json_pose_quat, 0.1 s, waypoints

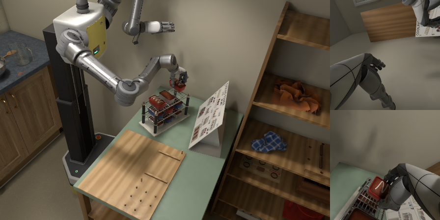R 602 67 265, 0 0 -100, 53 85 0, 49, tips 13 18 134, 25 83 135, 7 83 135, -11 84 131. L 456 231 515, 31 88 -37, -92 18 -35, 104, tips 9 10 133, 25 -112 135, 6 -113 135, -11 -113 131. Camera 836 -1297 1245, -16 74 -66, 96 27 7
{"right": {"position": [0.602, 0.067, 0.265], "rotation": [0.001, 0.275, 0.961, 0.001], "gripper": 0.049, "thumb": [0.013, 0.018, 0.134], "index": [0.025, 0.083, 0.135], "middle": [0.007, 0.083, 0.135], "ring": [-0.011, 0.084, 0.131]}, "left": {"position": [0.456, 0.231, 0.515], "rotation": [0.513, -0.599, 0.570, 0.229], "gripper": 0.104, "thumb": [0.009, 0.010, 0.133], "index": [0.025, -0.112, 0.135], "middle": [0.006, -0.113, 0.135], "ring": [-0.011, -0.113, 0.131]}}

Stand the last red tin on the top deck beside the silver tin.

{"right": {"position": [0.602, 0.067, 0.264], "rotation": [-0.001, 0.283, 0.959, 0.000], "gripper": 0.034, "thumb": [0.013, 0.033, 0.132], "index": [0.024, 0.075, 0.134], "middle": [0.006, 0.079, 0.135], "ring": [-0.011, 0.082, 0.131]}, "left": {"rotation": [0.511, -0.601, 0.571, 0.227]}}
